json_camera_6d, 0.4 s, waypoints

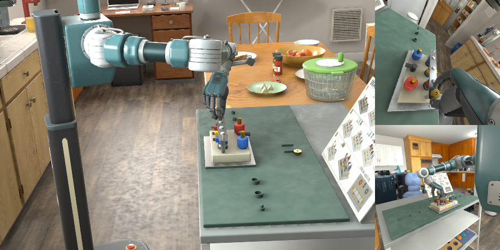R 113 -38 1812, 6 93 36, -41 35 -84, 29, tips 15 25 125, 24 69 126, 7 69 126, -10 41 66, -22 39 60. Base. Camera 1548, -5 -93 -36
{"arm": {"position": [0.113, -0.038, 1.812], "rotation": [0.911, 0.100, -0.399, -0.407, 0.354, -0.842], "gripper": 0.029, "thumb": [0.015, 0.025, 0.125], "index": [0.024, 0.069, 0.126], "middle": [0.007, 0.069, 0.126], "ring": [-0.010, 0.041, 0.066], "little": [-0.022, 0.039, 0.060]}, "base": [0.000, 0.000, 0.000]}

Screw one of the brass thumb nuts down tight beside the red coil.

{"arm": {"position": [0.114, -0.037, 1.812], "rotation": [0.911, 0.099, -0.401, -0.409, 0.354, -0.841], "gripper": 0.005, "thumb": [0.015, 0.029, 0.124], "index": [0.024, 0.059, 0.126], "middle": [0.007, 0.059, 0.126], "ring": [-0.010, 0.041, 0.066], "little": [-0.022, 0.039, 0.059]}, "base": [0.000, 0.000, 0.000]}
